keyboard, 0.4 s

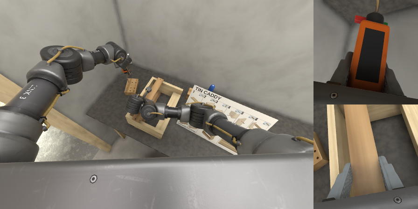R -58 612 413, 23 74 63, 90 8 -43, 44. L -242 544 683, -28 64 71, -93 0 -37, 42. Base. Camera 765, 0 85 53, 100 0 0

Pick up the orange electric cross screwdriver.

R> d1 f4 w2 x10 L> x10
